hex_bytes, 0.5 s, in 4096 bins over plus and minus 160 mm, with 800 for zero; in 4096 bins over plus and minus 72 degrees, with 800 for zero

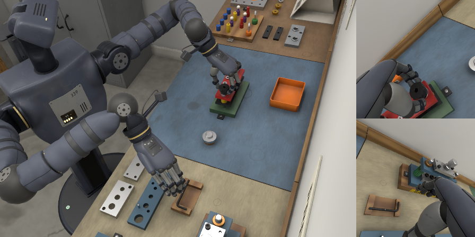R -107 762 488, 0 100 0, 68 0 -73, 96, tips 15 -12 123, 21 106 124, 4 106 125, -13 107 122, -28 104 102. L 78 799 842, 0 100 0, -86 0 51, 30, tips 16 -25 124, 24 -70 125, 6 -70 125, -10 -42 56, -22 -41 51. Camera 915, -7 74 66, 100 10 0

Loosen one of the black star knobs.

7FF8018008008008000008008008008008008008008008008008008008008008007FC7FD8037F980018CD897F97FE800800800800800800800800800800800800800
